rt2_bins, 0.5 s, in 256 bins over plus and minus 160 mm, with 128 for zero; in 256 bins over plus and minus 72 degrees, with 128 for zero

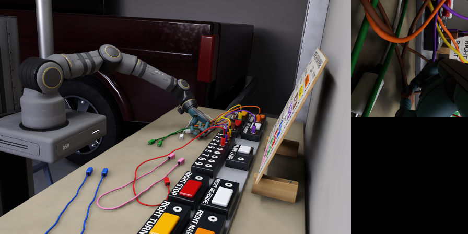R 486 345 10, 10 -63 -77, 98 20 -4, 3, tips 14 28 90, 15 50 92, 5 37 53. Base. Camera 780 -757 432, -32 90 -29, 93 35 6

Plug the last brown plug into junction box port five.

0 129 118 170 128 128 128 255 128 128 128 128 128 128 128 128 128 128 128 128
